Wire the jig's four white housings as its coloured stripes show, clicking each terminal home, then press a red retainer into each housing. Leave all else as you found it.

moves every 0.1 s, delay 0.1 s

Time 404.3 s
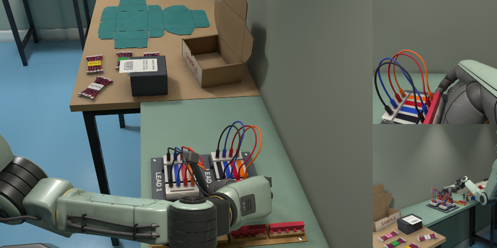C540 R526642376490567574599500513040t522517646i520599646m508555576r486552568e422621354

R500514501
R500515502t500531493i503467492
R500515502
hold
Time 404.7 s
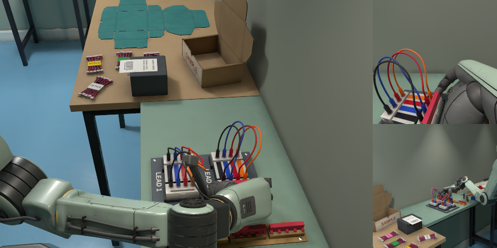C540 R526643376490566574599499514040t525517646i521598646m508555576r486552568e422620354

R499511503
R499507503
R499505503
R499504502
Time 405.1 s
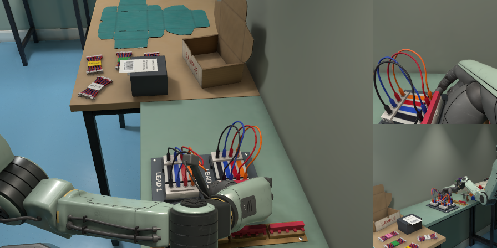C540 R526642376489566574599500514040t524516646i521598646m508555576r486552568e422620354

R499504502
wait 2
R499504502t501517498i502483498
R499503501t501500500i500499500
Rt501500501i500500501
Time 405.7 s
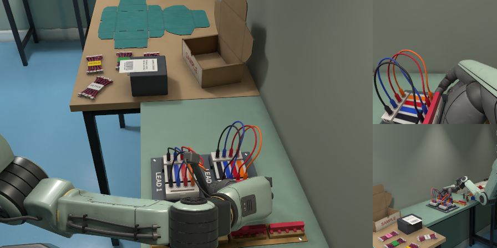C540 R526642376489566574599501514041t522516646i520599646m508555576r486552568e422621354

R499502502t498500501i499500502
R499501502t500500501i500500503
R500500501t498500501i500500504
R500499500t499498501i501501503
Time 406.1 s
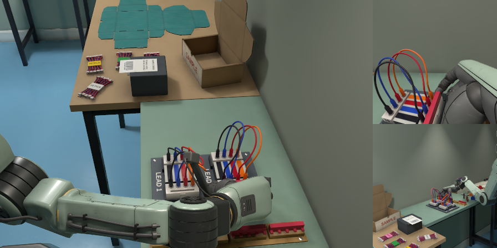C540 R526642377489567574599501513044t522514647i520601648m508555576r486552568e422621354

R500498498
R501496496t503498500
R501493494t502500500
R501489491t500499500i499501499m500499503r500499503
